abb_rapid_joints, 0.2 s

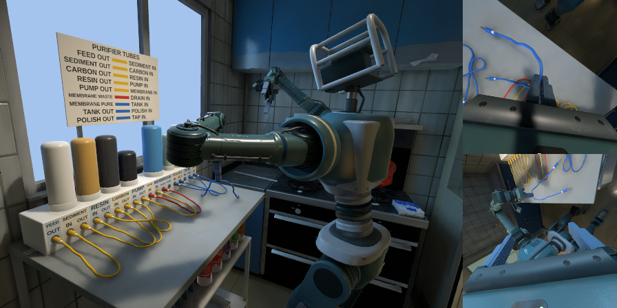R joints 104 25 -58 64 -48 107 -145, 451 -70 438, -32 65 -69, 35 -60 -72, 110. L joints 99 73 -89 125 102 -96 -82, 342 283 158, -7 -5 -100, -70 72 1, 5. Torso joints 459. Base. Camera -293 778 431, 74 -64 -22, -65 -76 4
T_ROB_R: MoveAbsJ [103.8,24.7,-58.3,63.8,-48.0,107.0,-144.6], vmax, fine, tool0;
T_ROB_R: g_MoveTo 110.0;
T_ROB_L: MoveAbsJ [98.9,72.6,-89.3,125.0,102.4,-96.0,-82.3], vmax, fine, tool0;
T_ROB_L: g_MoveTo 5.0;
Set_torso [459.4];
Set_base [0.0,0.0,0.0];

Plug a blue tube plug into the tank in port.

T_ROB_L: MoveAbsJ [93.7,80.6,-91.6,128.3,98.9,-91.7,-87.8], vmax, fine, tool0;
T_ROB_L: g_MoveTo 0.4;
Set_base [0.1,0.0,0.0];
